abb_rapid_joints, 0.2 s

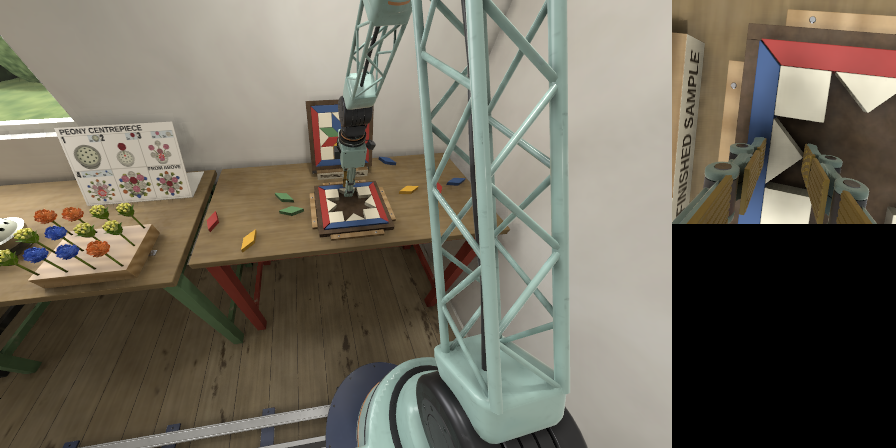R joints -4 36 111 -2 23 -84, 795 49 48, 17 0 -99, -99 1 -17, 43. Torso joints 25. Base. Camera 58 199 652, 66 -9 -75, -13 -99 0
MoveAbsJ [-4.1,35.9,111.3,-2.3,23.2,-83.5], vmax, fine, tool0;
g_MoveTo 43.0;
Set_torso [24.8];
Set_base [0.0,0.0,0.0];

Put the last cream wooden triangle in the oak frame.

MoveAbsJ [-4.0,35.1,111.1,-2.2,24.2,-83.7], vmax, fine, tool0;
g_MoveTo 51.1;
Set_base [0.0,0.2,0.0];
